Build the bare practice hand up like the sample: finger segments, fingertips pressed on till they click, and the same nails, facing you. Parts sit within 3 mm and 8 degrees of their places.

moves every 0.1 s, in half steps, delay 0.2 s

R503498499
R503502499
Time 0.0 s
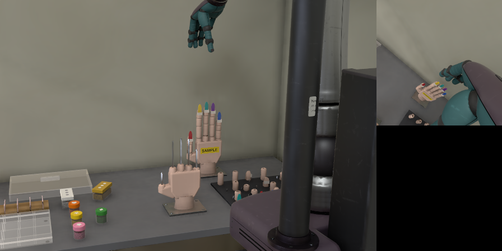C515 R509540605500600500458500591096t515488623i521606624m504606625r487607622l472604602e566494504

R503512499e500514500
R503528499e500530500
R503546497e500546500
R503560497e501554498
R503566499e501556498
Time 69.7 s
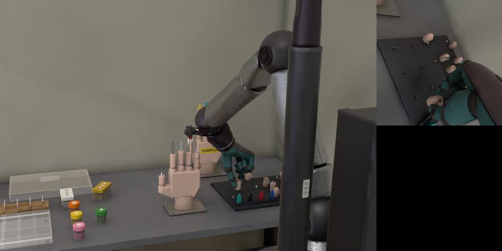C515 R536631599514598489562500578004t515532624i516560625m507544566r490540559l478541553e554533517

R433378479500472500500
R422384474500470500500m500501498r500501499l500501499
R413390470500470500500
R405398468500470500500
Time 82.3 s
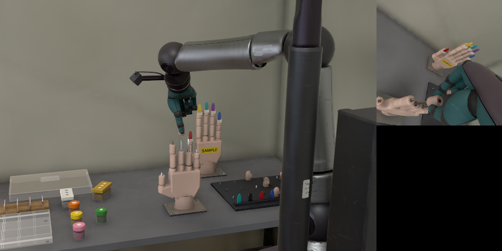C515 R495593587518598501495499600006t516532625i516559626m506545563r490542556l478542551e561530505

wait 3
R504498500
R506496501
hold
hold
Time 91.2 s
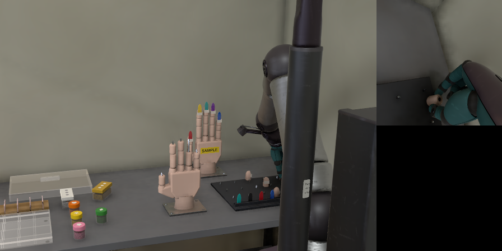C515 R578646639515599492546500589004t515533625i515561625m507544573r490540565l479539558e557544545

R500490500m500500497r500500497l501501498
R494478495m500500497l501501498
R481462485500498500500m500500497r500500497l500500498
R459446470500494500500m500500497l500500498
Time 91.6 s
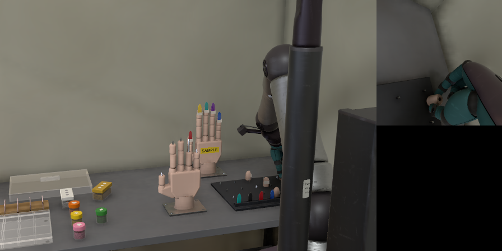C515 R578645639515599492546500589004t515534624i515561625m507544570r490541561l479540555e557544544

R435434453498490499500
R416426443500484500500m500500497r500501497l500501498
R408422437500482500500
R402420434500480500500m500500497l500501498
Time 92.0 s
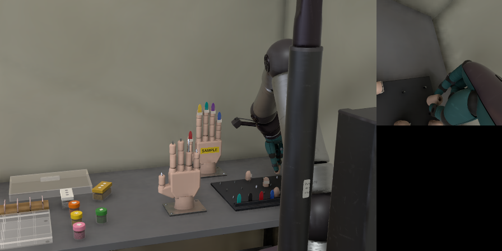C515 R569636634515599493542500591004t515534624i515561625m507544566r490541559l479540553e556539535

R403420432500478500500
R401420432500478500500m499501498r500501499l500501499
R401422432498476499500
R401422432498476499500
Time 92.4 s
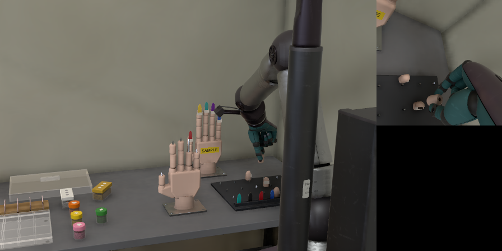C515 R554624624516599495532500595004t515534624i515561625m507544563r490541557l478541551e558533522

R401424432498476499500
R400424431500478500500
R400426431499478502500
R399428428499478502500
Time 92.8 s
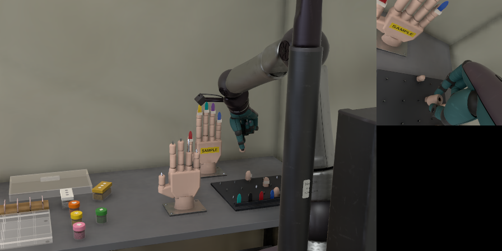C515 R537612613517598497519500598004t515534624i515561625m506545563r490542556l478542551e561530511

R399430428499478502500
R397434427500478500500
R394440428500478500500
R398450430500480500500
